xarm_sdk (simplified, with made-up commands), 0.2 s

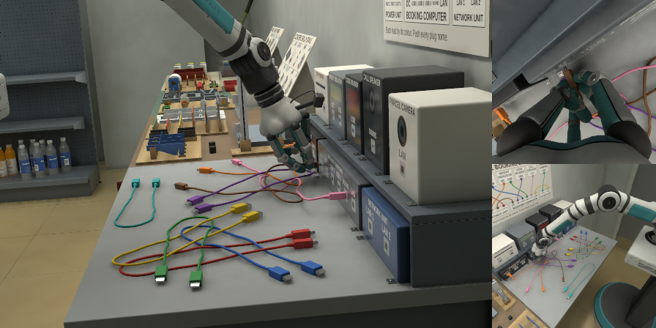R 711 381 43, 41 2 -91, -91 -4 -41, 22, tips 0 28 100, 13 -5 148, 9 12 147, -8 12 148, -13 -7 148. Base. Camera 522 -1011 379, 4 97 -23, 100 -6 -7
arm.set_servo_cartesian([711.0, 380.8, 42.7, -155.9, 0.2, -87.6])
arm.set_gripper_position(121)
arm.move_thumb(0.0, 28.3, 99.6)
arm.move_index(12.6, -5.4, 147.6)
arm.move_middle(9.0, 11.8, 147.1)
arm.move_ring(-8.3, 11.9, 148.1)
arm.move_little(-12.6, -6.6, 148.3)
base.move(0.0, 0.0, 0.0)

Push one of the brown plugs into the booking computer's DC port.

arm.set_servo_cartesian([711.9, 381.0, 42.7, -155.8, 0.2, -87.6])
arm.set_gripper_position(131)
arm.move_index(7.6, 1.6, 145.6)
arm.move_middle(7.9, 11.4, 146.8)
arm.move_ring(-12.3, 15.9, 148.0)
arm.move_little(-5.6, 4.4, 144.3)
